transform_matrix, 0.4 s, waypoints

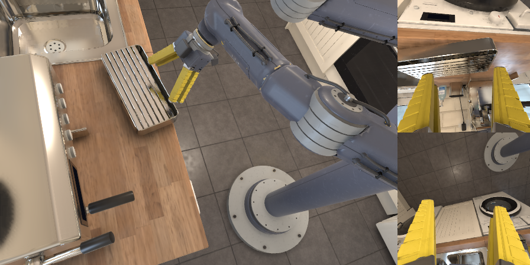R 374 -550 1144, 0 0 -100, 0 100 0, 110. L 751 -144 1009, 52 33 -79, -52 85 1, 110. Camera 741 292 1643, -14 -42 -90, -98 -6 18
right matrix: -1.000 0.000 0.000 0.374 0.000 1.000 -0.001 -0.550 0.000 -0.001 -1.000 1.144; gripper: 0.110
left matrix: -0.673 -0.523 0.523 0.751 -0.406 0.852 0.331 -0.144 -0.619 0.010 -0.785 1.009; gripper: 0.110

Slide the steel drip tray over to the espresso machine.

right matrix: -1.000 0.000 0.000 0.374 0.000 1.000 0.000 -0.550 0.000 0.000 -1.000 1.144
left matrix: -0.649 -0.534 0.542 0.756 -0.408 0.845 0.345 -0.143 -0.643 0.003 -0.766 1.002
